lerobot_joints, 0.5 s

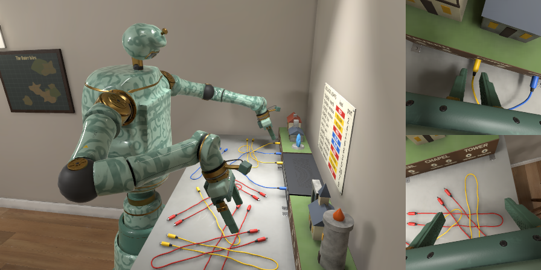R joints 54 74 -52 121 90 -91 73, 463 -361 173, 38 -1 -93, -2 -100 0, 110. L joints 63 58 -66 71 85 -65 35, 597 472 74, 42 3 -91, 6 -100 -1, 24. Torso joints 338. Base. Camera 516 -972 641, -20 91 -36, 98 20 -5
{"right_j1.pos": 54.0, "right_j2.pos": 74.2, "right_j3.pos": -51.7, "right_j4.pos": 121.3, "right_j5.pos": 90.5, "right_j6.pos": -91.5, "right_j7.pos": 72.8, "right_grip.pos": 100, "left_j1.pos": 63.2, "left_j2.pos": 57.7, "left_j3.pos": -66.0, "left_j4.pos": 70.9, "left_j5.pos": 85.4, "left_j6.pos": -65.2, "left_j7.pos": 34.8, "left_grip.pos": 22, "t1.pos": 338.2, "forward.pos": 0.0, "left.pos": 0.0, "turn_left.pos": 0.0}

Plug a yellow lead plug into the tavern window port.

{"right_j1.pos": 54.0, "right_j2.pos": 74.2, "right_j3.pos": -51.7, "right_j4.pos": 121.3, "right_j5.pos": 90.5, "right_j6.pos": -91.5, "right_j7.pos": 72.8, "right_grip.pos": 100, "left_j1.pos": 60.8, "left_j2.pos": 63.8, "left_j3.pos": -68.0, "left_j4.pos": 82.3, "left_j5.pos": 74.5, "left_j6.pos": -78.3, "left_j7.pos": 89.6, "left_grip.pos": 22, "t1.pos": 338.1, "forward.pos": 0.0, "left.pos": -0.1, "turn_left.pos": 0.0}
